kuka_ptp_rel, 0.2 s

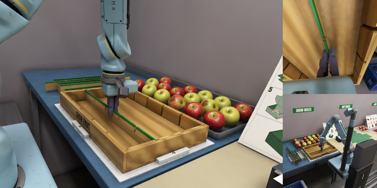R joints -13 34 16 129 -33 24 -43, 407 168 48, -1 -1 -100, -100 1 1, 4. Torso joints 484. Base. Camera 106 -357 299, 58 75 -30, 80 -59 8

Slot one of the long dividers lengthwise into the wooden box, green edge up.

PTP_REL {A1 -0.01, A2 0.01, A3 -0.02, A4 0.01, A5 0.02, A6 -0.07, A7 0.05}
GRIP(13.9)
